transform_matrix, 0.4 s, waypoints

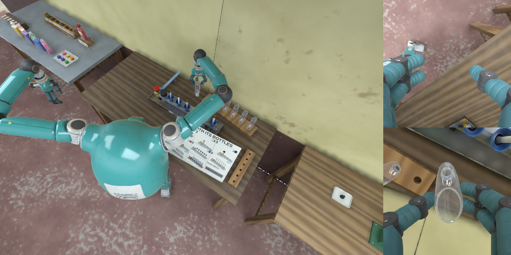R 509 -359 247, 0 -1 -100, 10 99 -1, 28, tips 0 -22 145, 12 23 146, -12 23 147. L 298 470 315, 0 0 -100, 97 24 0, 56, tips 0 37 145, 12 -36 147, -12 -36 147. Base. Camera -375 -317 1219, 48 -1 -88, 3 -100 3
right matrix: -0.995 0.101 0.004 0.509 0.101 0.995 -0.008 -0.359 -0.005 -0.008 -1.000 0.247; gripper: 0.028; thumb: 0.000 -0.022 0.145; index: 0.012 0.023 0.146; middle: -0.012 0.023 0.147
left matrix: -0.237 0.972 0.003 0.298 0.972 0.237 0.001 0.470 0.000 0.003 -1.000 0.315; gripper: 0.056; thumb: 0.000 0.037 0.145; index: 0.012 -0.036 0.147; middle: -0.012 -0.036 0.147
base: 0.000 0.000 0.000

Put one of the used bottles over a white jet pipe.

right matrix: -0.876 -0.483 0.002 0.484 -0.483 0.876 -0.007 -0.283 0.001 -0.007 -1.000 0.298; gripper: 0.013; thumb: 0.000 -0.013 0.143; index: 0.012 0.017 0.145; middle: -0.012 0.015 0.145
left index: 0.012 -0.036 0.146; middle: -0.012 -0.036 0.146
